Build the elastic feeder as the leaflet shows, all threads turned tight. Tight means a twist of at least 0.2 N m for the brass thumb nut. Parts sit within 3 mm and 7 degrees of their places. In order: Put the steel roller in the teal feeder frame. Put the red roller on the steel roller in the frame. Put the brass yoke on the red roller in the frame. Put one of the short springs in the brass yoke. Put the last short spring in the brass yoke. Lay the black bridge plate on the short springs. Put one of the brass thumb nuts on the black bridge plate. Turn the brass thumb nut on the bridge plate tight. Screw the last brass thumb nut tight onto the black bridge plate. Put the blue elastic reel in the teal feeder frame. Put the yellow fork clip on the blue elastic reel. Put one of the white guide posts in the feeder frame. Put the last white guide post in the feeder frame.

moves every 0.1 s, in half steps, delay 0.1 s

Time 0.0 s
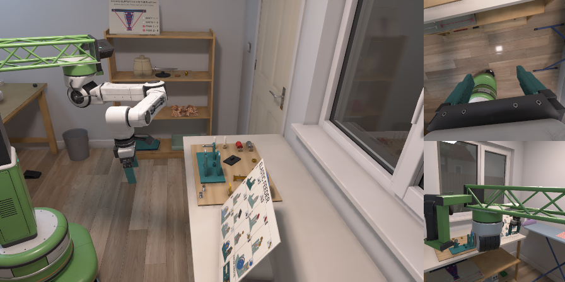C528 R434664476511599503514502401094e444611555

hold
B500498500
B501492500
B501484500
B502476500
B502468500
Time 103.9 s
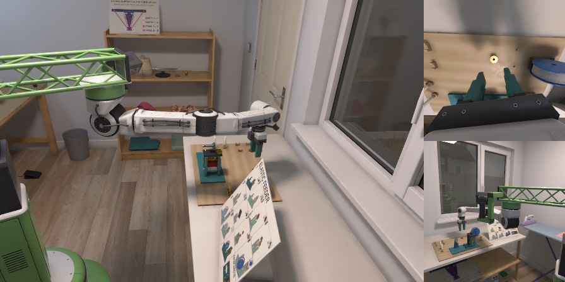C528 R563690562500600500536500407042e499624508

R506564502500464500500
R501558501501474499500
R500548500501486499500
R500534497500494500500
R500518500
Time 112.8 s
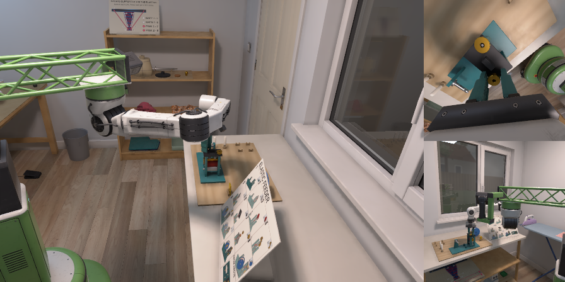C528 R502680554500600500454500411029e491611473

R512500508
R475500526
R444500530
R450498520
R480498498
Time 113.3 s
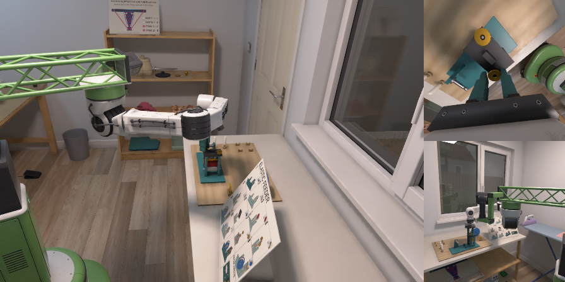C528 R498681557500600499454499411029e492610475

R524498476
R555498468
R550500480
R520500502
R475500526
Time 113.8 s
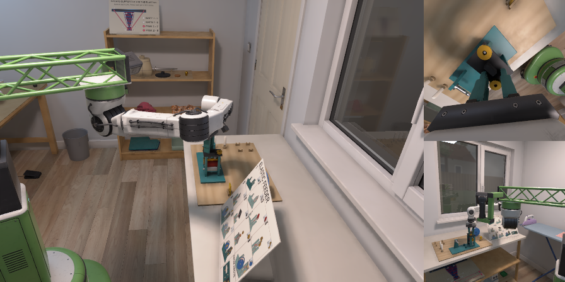C528 R505681553500600500454500411029e491611473

R444498533
R450498520
R480498498
R524498476
R555498468
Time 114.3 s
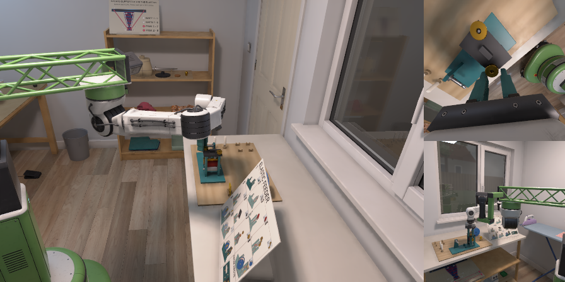C528 R497680556500600500454500411030e492610475

R550500480
R519500503
R475500526
R444498530
R450498520
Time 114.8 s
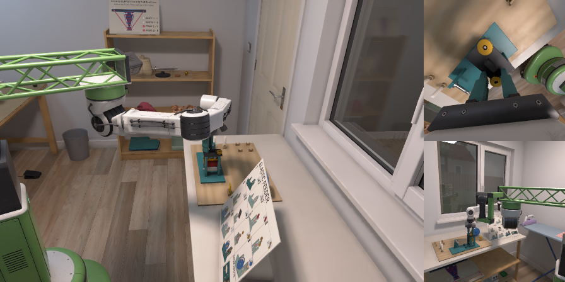C528 R501681555500600499454499411030e491610474

R480498498
R524500476
R555500468
R548500479
R520500502
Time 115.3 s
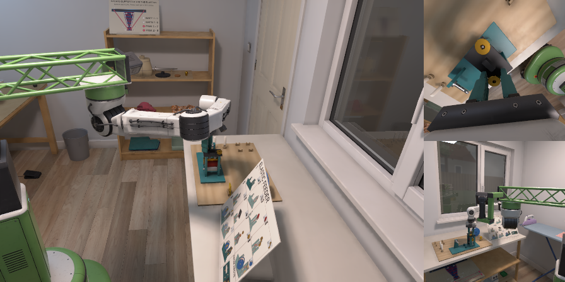C528 R503680553500600500454500411029e491610473

R475500526e510506519
R444500533
R450498520
R480498498
R524498476
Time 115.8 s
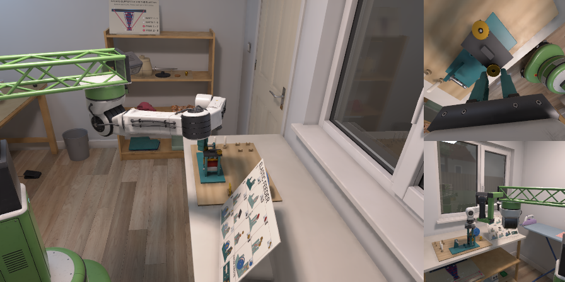C528 R496680557501600499454500411029e492610476

R555500468
R550500480
R520500502
R475500526
R442498532
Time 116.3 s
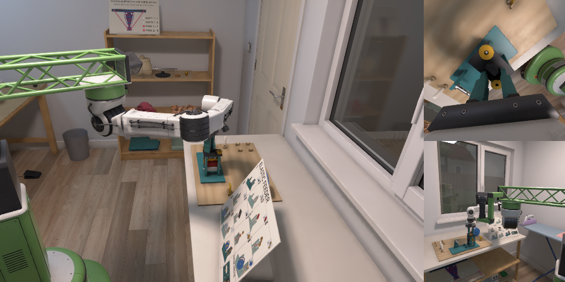C528 R504681554500600499454499411030e491611473

R450498520
R480498498
R524500476
R555500468
R548500479
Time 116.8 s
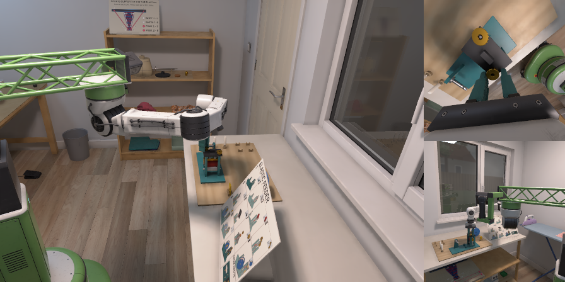C528 R500680555500600500454500411030e491610474

R519498503
R475498526
R445500532
R450500520
R480498498
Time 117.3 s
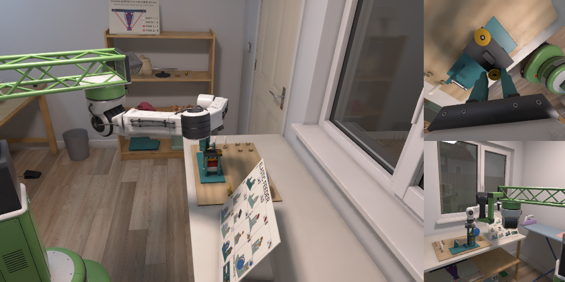C528 R498681557500600499454499411029e492610476

R524498476
R555500468
R550500480
R520500502
R475500526
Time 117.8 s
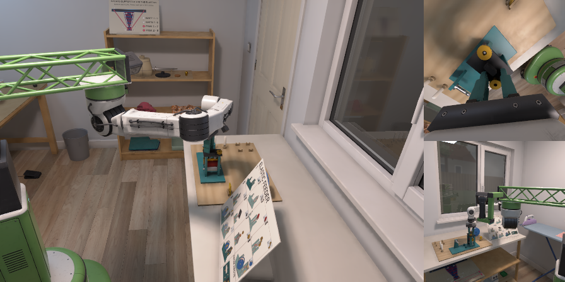C528 R505680553500600500454500411029e491610473

R442500532
R450498520
R477498499
R509500487
R529500485
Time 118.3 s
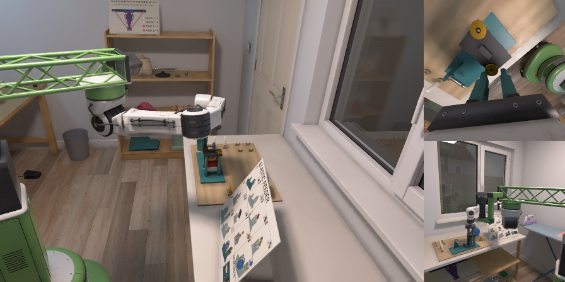C528 R496680557500600500454500411029e492609476

R525500487
hold
hold
hold
R515498489
R529498483
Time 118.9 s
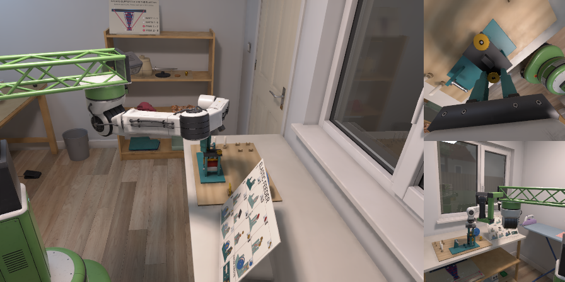C528 R500680555500600500454500411029e491610474

R526500491
R509500508
R472500526e510508519
R444498530e510504522
R450498520e505500512
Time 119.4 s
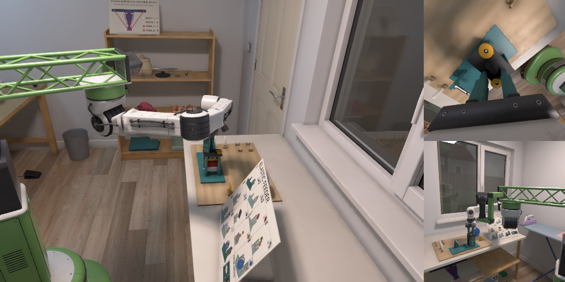C528 R503681555500600499454499411030e491611474

R479498497e497496495
R524500476
R555500468
R550500480
R521500503
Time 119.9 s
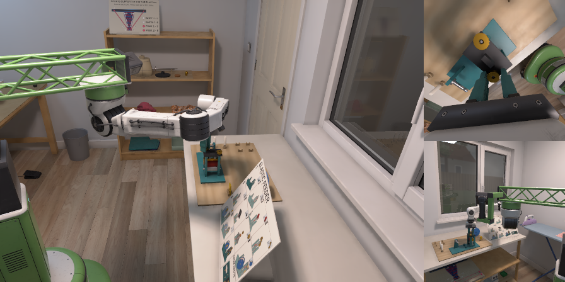C528 R502680554500600500454500411029e491611473

R476500524
R444500530
R446498522
R479498497
R525500474
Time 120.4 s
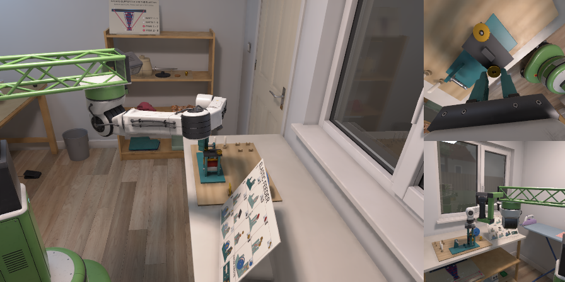C528 R497680557501600499454500411029e492610476

R558500468
R551500478
R519500503
R475500526
R445498532
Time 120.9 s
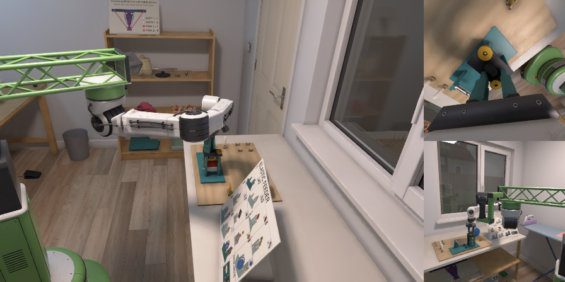C528 R504681554500600500454500411029e491611473

R446498522
R475500502
R509500487
R527498484
R526500488
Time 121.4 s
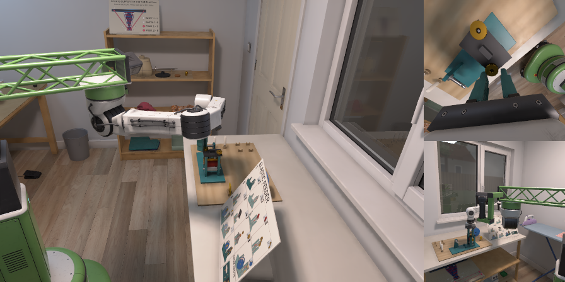C528 R497680556500600500454500411029e492610475

R511500499500494500500
R503500503500464500500
R500498500500430500500
R500498500500414500500
R500500500500416500500
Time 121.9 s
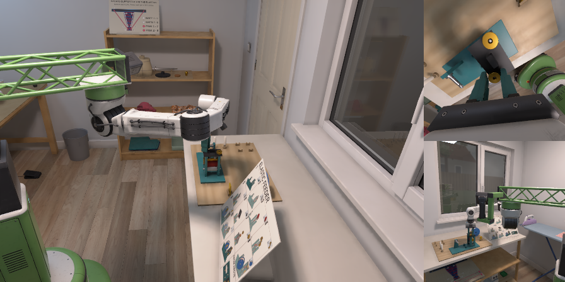C528 R501680555500600500479500402029e491611474

R500500500500446500500
hold
hold
R499500499500500500485
hold
hold
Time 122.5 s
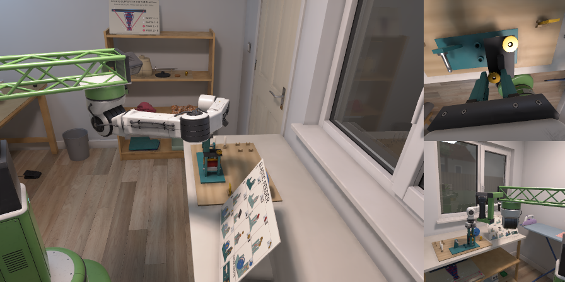C528 R501680555500600500519500402029e491612474

hold
R500498500
hold
R500498500500508500500
R500498500500540500500
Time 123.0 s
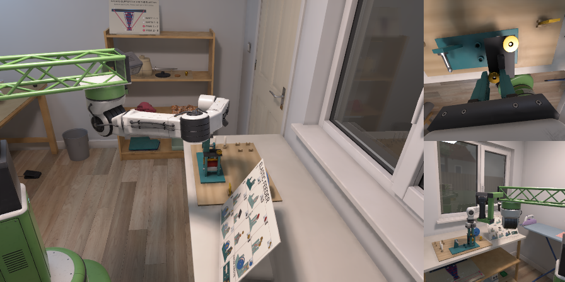C528 R500681555500600500519500402025e491612474

R500498500500574500500e500500500
R500498500500592500500
R500498500500594500500
R499500499500596500500
R500500500500590500500
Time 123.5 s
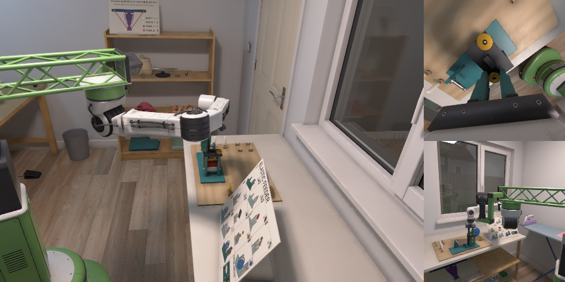C528 R501680555500600500451500413026e491611474

R500500500500558500500
R500498500500522500500
hold
hold
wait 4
R500496500500532500500
